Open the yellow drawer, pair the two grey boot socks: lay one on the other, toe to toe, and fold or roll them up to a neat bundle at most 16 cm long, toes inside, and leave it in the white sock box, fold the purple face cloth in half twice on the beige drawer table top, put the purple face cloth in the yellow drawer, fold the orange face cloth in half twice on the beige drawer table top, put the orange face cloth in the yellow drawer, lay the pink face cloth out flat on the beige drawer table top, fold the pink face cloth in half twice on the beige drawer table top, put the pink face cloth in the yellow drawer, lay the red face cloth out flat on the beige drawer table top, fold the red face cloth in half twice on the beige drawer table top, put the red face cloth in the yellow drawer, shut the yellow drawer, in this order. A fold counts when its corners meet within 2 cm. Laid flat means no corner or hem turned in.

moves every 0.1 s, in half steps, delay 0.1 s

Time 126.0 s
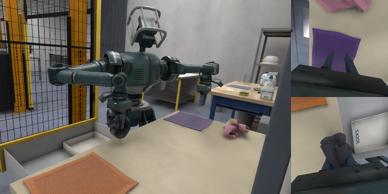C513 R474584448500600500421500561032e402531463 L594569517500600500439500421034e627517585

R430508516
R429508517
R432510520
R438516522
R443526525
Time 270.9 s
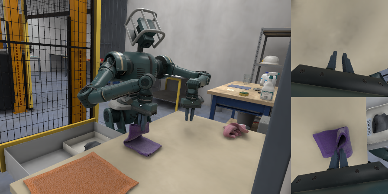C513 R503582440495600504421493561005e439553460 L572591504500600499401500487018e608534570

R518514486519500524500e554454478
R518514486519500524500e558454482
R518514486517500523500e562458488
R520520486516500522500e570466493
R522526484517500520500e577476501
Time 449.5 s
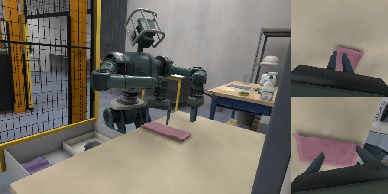C513 R524588480500600500404500527099e454532453 L570579474500600500439500421018e591526546

R527506497500538500500 L566492558
R525506498500536500500 L563492556
R518506497500530500500 L551492545
R513504498500520500500 L538496533
R506502500500510500500 L520498517
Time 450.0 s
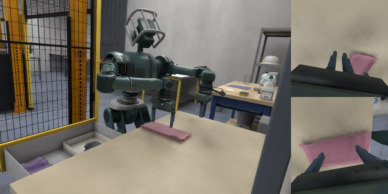C513 R530590479500600500418500557099e460534454 L586577487500600500439500421018e604525561

hold
R500500500 L500500500
hold
R500500500500500500511
R501504498
R501508496
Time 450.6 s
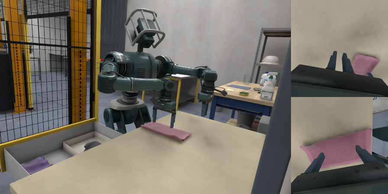C513 R531590479500600500421500561099e460534454 L588577490500600500439500421018e605525563

R502512494
R502514494
R504516493501500498500
R502516491
R499516489
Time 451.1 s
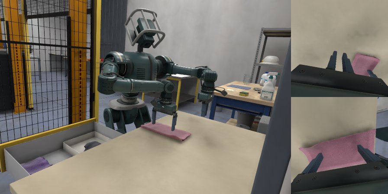C513 R532594477500600500421500561110e460536454 L588577490500600500439500421018e605525563

R496514489
R495512490
R494512489
R492508485
R489504485
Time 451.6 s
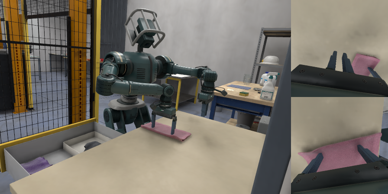C513 R531597474500600500421500561110e458537454 L588577490500600500439500421018e605525563

R489502485e484490497
R489502485
R489500485
R489502488
R491502489
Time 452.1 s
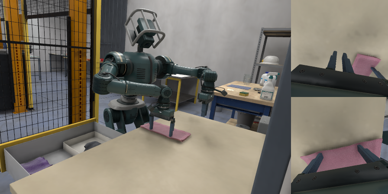C513 R528598470500600500421500561110e455536454 L588577490500600500439500421018e605525563

R494502492
R497500495
hold
hold
hold
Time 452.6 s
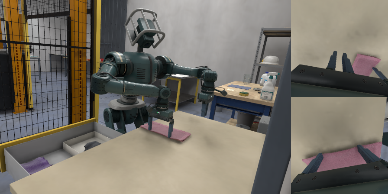C513 R526598469500600500421500561110e453536454 L588577490500600500439500421018e605525563

hold
R502502501
R500504500
R500506500
hold
R500504500
R500504500
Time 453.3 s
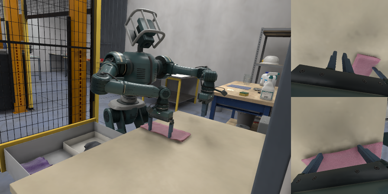C513 R527599469500600500421500561110e453536454 L588577490500600500439500421018e605525563

R500504500
hold
hold
R495502496
R489502488
R481504476
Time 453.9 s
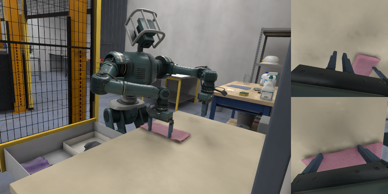C513 R526599468500600500421500561110e453536454 L588577490500600500439500421018e605525563

R472504465
R466502460
R465502458
R466504460
R468504458
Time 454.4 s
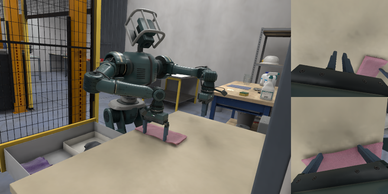C513 R518599458500600501421500561110e443535454 L588577490500600500439500421018e605525563

R466502457
R466504457497500500500
R465504458
R465504458499500502500
R463504457
